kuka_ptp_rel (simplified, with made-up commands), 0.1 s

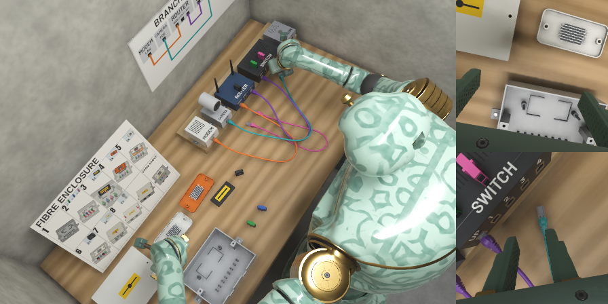R joints 30 32 -18 89 53 -108 83, 539 -394 89, 35 -25 -91, -59 -81 0, 30. L joints 106 77 -123 117 -128 69 -153, 417 385 157, 27 0 -96, 0 -100 0, 110. Torso joints 423. Base. Camera 40 399 1303, 34 -30 -89, -81 -58 -11

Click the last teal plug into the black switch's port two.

R: PTP_REL {A1 -0.33, A2 0.10, A3 -0.39, A4 -1.62, A5 -1.20, A6 2.73, A7 -1.32}
